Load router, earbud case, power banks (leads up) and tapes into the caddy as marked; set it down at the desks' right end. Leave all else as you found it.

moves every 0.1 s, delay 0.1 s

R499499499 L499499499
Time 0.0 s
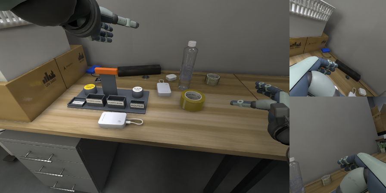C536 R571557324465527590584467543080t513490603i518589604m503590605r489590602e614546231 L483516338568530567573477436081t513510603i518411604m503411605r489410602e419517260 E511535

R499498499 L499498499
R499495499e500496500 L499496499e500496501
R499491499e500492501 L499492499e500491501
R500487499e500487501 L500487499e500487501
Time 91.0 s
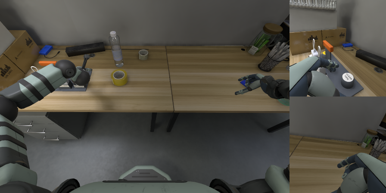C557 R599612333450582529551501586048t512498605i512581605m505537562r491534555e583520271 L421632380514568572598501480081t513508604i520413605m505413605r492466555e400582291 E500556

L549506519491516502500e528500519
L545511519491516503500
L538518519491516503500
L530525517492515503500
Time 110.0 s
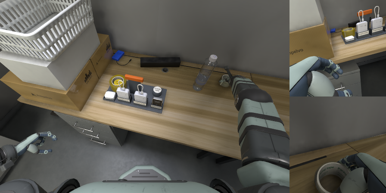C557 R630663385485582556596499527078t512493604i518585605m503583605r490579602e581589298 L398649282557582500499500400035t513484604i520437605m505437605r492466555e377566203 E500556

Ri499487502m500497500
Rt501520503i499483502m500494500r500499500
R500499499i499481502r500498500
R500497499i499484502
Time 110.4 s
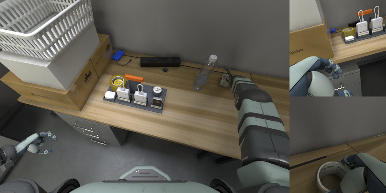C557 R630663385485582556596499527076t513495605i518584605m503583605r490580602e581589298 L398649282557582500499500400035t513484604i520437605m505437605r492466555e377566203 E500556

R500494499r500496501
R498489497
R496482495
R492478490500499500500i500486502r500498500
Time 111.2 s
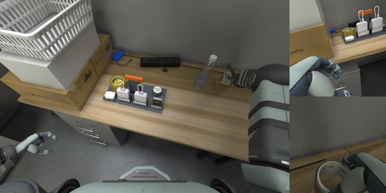C557 R622650376482582555594499533076t513494605i518584605m503583605r489579602e578562300 L398649282557582500499500400035t513484604i520437605m505437605r492466555e377566203 E500556

R468486461499491500500e491459493
R465490458500490501500e492465492
R464493456500490501500
R464495456499491501500i500485502m500493500r500497500
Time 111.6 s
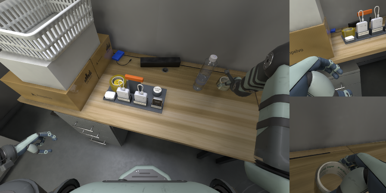C557 R608645360475581552589499545072t512498605i518583605m503583605r490579602e575546297 L398649282557582500499500400035t513484604i520437605m505437605r492466555e377566203 E500556

R463497456499491500500
R462498457500491500500
R461498458500491501500
R458498462499490501500
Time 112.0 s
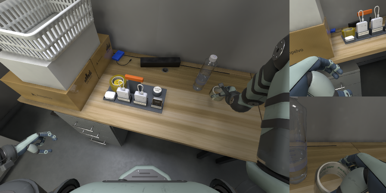C557 R592644343469582549583499555072t512497605i518583605m503582605r489578602e571539294 L398649282557582500499500400035t513484604i520437605m505437605r492466555e377566203 E500556

R454498466499489500500
R450497475500488500500
R447497484500487501500
R446497496500487501500e471496504
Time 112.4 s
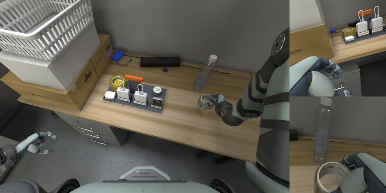C557 R571643332461582542573499568072t512497605i518583605m503582605r489578602e566536294 L398649282557582500499500400035t513484604i520437605m505437605r492466555e377566203 E500556

R446497508500487500500t501517502m500494500r500497500e461496503
R448497518500488500500e459496501
R451496527500489501500e463497499
R454497532500489501500
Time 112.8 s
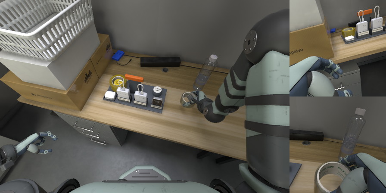C557 R549641338454582535560500580072t512497605i518582605m503582605r489578602e550534295 L398649282557582500499500400035t513484604i520437605m505437605r492466555e378566203 E500556

R456498534500488500500
R457500535500488500500
R457501535500487500500
R458505534500486500500
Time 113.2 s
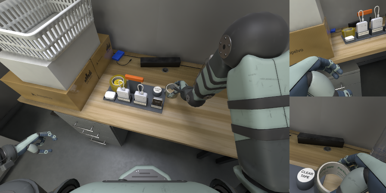C557 R530642353449582526545500589072t512497605i518582605m503582605r489578602e542537296 L398649282557582500499500400035t513484604i520437605m505437605r492466555e378566203 E500556

R461510532500485500500
R470513525500486500500
R483514514500490500500
R494511505
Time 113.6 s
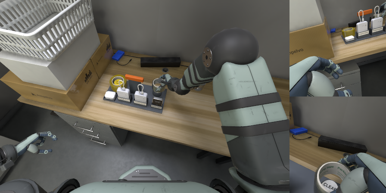C557 R517647363445582515527501596072t512497605i518582605m503582605r489578602e540546300 L398649282557582500499500400035t513484604i520437605m505437605r492466555e378566203 E500556

R500505500501499501500
R501500499
Rt501516502i498486501r501498500
hold
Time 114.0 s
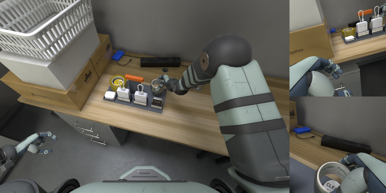C557 R517648363444582515526500596072t512497605i518582605m503582605r490578602e540548301 L398649282557582500499500400035t513484604i520437605m505437605r492466555e378566203 E500556

hold
hold
R502499499
hold
hold
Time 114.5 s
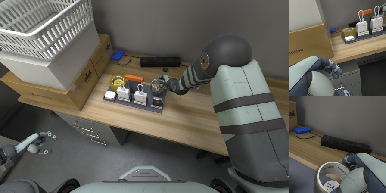C557 R517648363444582515526500596072t513497605i517582605m503582605r490578602e540548301 L398649282557582500499500400035t513484604i520437605m505437605r492466555e378566203 E500556

Rt499516502i500487502
hold
hold
R503501498500500499500
R505503498
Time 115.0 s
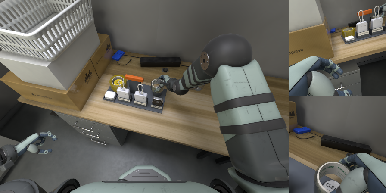C557 R517648363444582515526500596073t512496605i517582605m503582605r490578602e540548301 L398649282557582500499500400035t513484604i520437605m505437605r492466555e378566203 E500556

R504505498
R502506499
R501508499
R501510499
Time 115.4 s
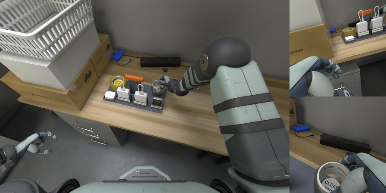C557 R518651363445582515526500596073t512496605i517582605m503582605r490578602e540550302 L398649282557582500499500400035t513484604i520437605m505437605r492466555e378566203 E500556

R501513499
R501514499
R501516499
R501516499e496515503
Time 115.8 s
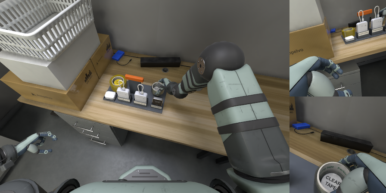C557 R518657363445582515526500596073t512496605i517582605m503582605r490578602e541555303 L398649282557582500499500400035t513484604i520437605m505437605r492466555e378566203 E500556

R501511499
R500505499
hold
R501500499
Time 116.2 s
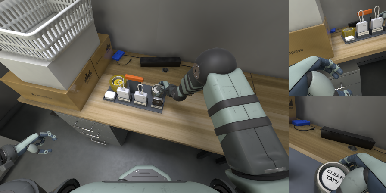C557 R518661363445582515526500596073t512496605i517582605m503582605r490578602e540558304 L398649282557582500499500400035t513484604i520437605m505437605r492466555e378566203 E500556

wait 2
R501499499t500512502i500490502m501496501r500499500
R501498499t500504501i500496501m500499500
Rt500499500i499500500m500501500r500501500
R501496499i499500500
R502492499t500501500i500501500m500501500r500501500
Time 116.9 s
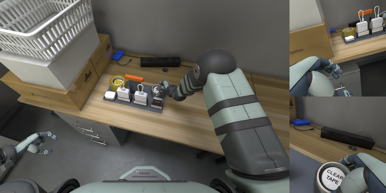C557 R518660363445582515526500596077t512493604i517584605m503583606r490579602e540558304 L398649282557582500499500400035t513484604i520437605m505437605r492466555e378566203 E500556

R503484499t500501500m500501500r500502500
R504470498t500499500i500502500m500503500r500503500
R506456497t500494498i500506498m500508499r500508500
R509448498500499499500m500508499r500512499
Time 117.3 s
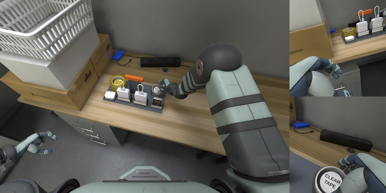C557 R519652363445582515527500596080t512492604i517586605m503585606r490581602e540548301 L398649282557582500499500400035t513484604i520437605m505437605r492466555e378566203 E500556

R511446498499498499500t501496498
R513447498499497499500m500503499
R515451499500496499500
R513463499500497500500t500499500
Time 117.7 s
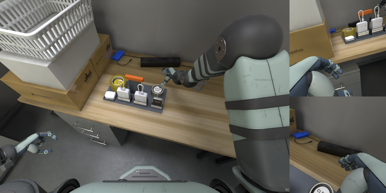C557 R524630362446583513524500597080t513488602i517591603m503592604r490592601e544531292 L398649282557582500499500400035t513484604i520437605m505437605r492466555e378566203 E500556

R509476499500498500500
R504489499
R502496499500499500500
hold
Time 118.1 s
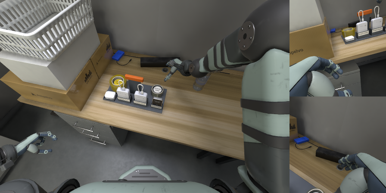C557 R526621362446583512521500598080t513487602i517591603m503593604r490592601e545528290 L398649282557582500499500400035t513484604i520437605m505437605r492466555e378566203 E500556

hold
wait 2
Rt500501501i500499501m500499501
Rt500502501i500498501m500498501r500499501
Rm500497501r500498501
